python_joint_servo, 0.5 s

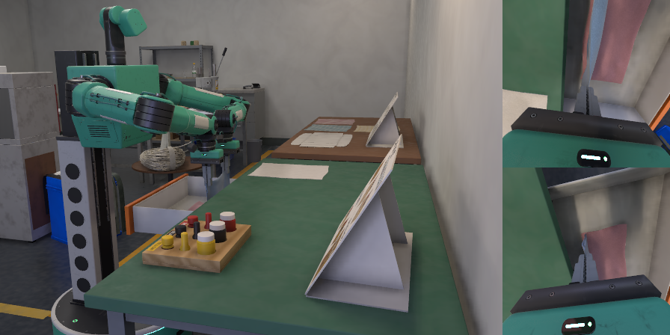R joints 86 29 -103 120 -103 79 3, 438 -67 827, 2 0 -100, -100 0 -2, 2. L joints 70 41 -86 125 71 -91 -8, 434 130 826, 1 0 -100, -100 2 -1, 2. Torso joints 585. Base. Camera 1061 -1606 1250, -28 93 -22, 96 28 -2
right.servo_j([1.493, 0.515, -1.804, 2.101, -1.790, 1.375, 0.052])
right.gripper.move(0.002)
left.servo_j([1.217, 0.710, -1.506, 2.176, 1.243, -1.582, -0.136])
left.gripper.move(0.002)
torso.move(0.585)
base.move(0.000, 0.000, 0.000)

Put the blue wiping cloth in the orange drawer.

right.servo_j([1.418, 0.497, -1.871, 2.177, -1.962, 1.361, 0.187])
right.gripper.move(0.003)
left.servo_j([1.131, 0.722, -1.576, 2.259, 1.073, -1.549, -0.045])
left.gripper.move(0.003)
